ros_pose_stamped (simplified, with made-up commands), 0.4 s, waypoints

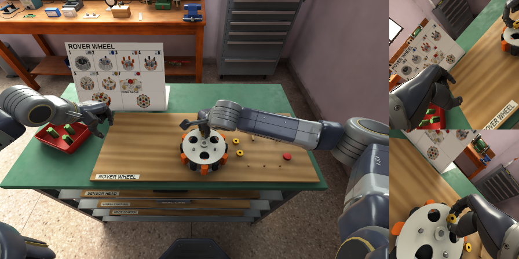R 519 -36 96, 0 0 -100, 97 24 0, 19, tips 14 29 124, 24 64 126, 6 63 125, -10 40 61, -21 39 55. L 474 295 174, 0 0 -100, -96 26 0, 23, tips 15 -20 125, 15 -73 126, 7 -44 74, -10 -40 66, -21 -39 60. Base. Head 0 52. Camera 109 1 638, 61 0 -79, 0 -100 0
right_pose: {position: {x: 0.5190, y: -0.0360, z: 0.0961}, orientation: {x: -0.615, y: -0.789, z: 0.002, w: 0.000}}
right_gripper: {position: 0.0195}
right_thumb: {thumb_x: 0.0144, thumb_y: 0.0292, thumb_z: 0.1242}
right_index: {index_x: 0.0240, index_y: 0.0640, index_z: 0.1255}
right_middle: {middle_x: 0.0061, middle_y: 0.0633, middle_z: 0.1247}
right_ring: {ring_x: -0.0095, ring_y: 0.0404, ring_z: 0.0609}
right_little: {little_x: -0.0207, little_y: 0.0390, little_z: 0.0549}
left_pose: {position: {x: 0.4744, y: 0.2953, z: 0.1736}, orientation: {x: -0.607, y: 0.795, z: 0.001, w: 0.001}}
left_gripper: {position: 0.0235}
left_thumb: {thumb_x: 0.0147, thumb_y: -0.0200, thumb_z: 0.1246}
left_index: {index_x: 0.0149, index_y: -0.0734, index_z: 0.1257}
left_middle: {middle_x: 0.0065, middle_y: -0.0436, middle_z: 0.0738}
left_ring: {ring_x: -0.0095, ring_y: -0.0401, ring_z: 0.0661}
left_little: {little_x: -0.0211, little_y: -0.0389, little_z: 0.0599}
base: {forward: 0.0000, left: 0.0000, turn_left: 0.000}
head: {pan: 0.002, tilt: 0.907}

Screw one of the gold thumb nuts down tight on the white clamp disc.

right_pose: {position: {x: 0.5194, y: -0.0354, z: 0.0961}, orientation: {x: -0.718, y: -0.696, z: 0.003, w: 0.001}}
right_gripper: {position: 0.0027}
right_thumb: {thumb_x: 0.0168, thumb_y: 0.0497, thumb_z: 0.1180}
right_index: {index_x: 0.0218, index_y: 0.0528, index_z: 0.1223}
right_middle: {middle_x: 0.0062, middle_y: 0.0558, middle_z: 0.1223}
right_ring: {ring_x: -0.0095, ring_y: 0.0413, ring_z: 0.0572}
right_little: {little_x: -0.0207, little_y: 0.0400, little_z: 0.0529}
left_pose: {position: {x: 0.4742, y: 0.2952, z: 0.1737}, orientation: {x: -0.607, y: 0.795, z: 0.001, w: 0.002}}
left_gripper: {position: 0.0232}
left_thumb: {thumb_x: 0.0149, thumb_y: -0.0201, thumb_z: 0.1246}
left_index: {index_x: 0.0145, index_y: -0.0732, index_z: 0.1258}
left_middle: {middle_x: 0.0064, middle_y: -0.0429, middle_z: 0.0737}
left_ring: {ring_x: -0.0096, ring_y: -0.0401, ring_z: 0.0657}
left_little: {little_x: -0.0206, little_y: -0.0389, little_z: 0.0600}
base: {forward: 0.0001, left: 0.0002, turn_left: 0.000}
head: {pan: 0.018, tilt: 0.901}
